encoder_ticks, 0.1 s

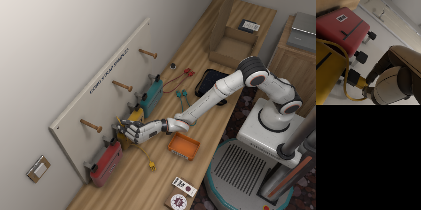R joints -46 38 104 20 -64 -73, 664 548 243, 99 13 2, -13 99 2, 0, tips 17 57 176, 22 80 180, 9 65 89, -14 61 80, -31 59 73. Torso joints 541. Camera 114 1022 1368, 34 -48 -81, -82 -57 0
1522,2485,3237,2272,1319,1212,0,17,57,176,22,80,180,9,65,89,-14,61,80,-31,59,73,541

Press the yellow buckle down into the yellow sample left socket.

1517,2478,3234,2274,1351,1188,0,25,90,162,30,41,162,9,64,89,-14,60,80,-30,59,73,541
